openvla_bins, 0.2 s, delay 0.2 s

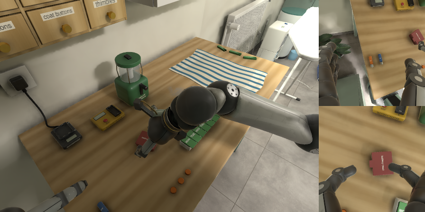R -43 95 515, -49 41 77, 36 -71 60, 59, tips 0 -38 136, 23 102 129, 0 38 138, -23 102 129. L -208 183 294, -13 22 97, 85 -48 22, 126, tips 0 76 145, 23 -74 147, 0 -74 147, -23 -74 147. Camera 511, 0 -71 -70

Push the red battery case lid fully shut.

139 118 114 128 126 129 186 128 123 129 128 128 128 128 134 128 128 128 128 128 128 128 128 128 128 255 128 128 128 128 128 128 128 128 128 128 128 128
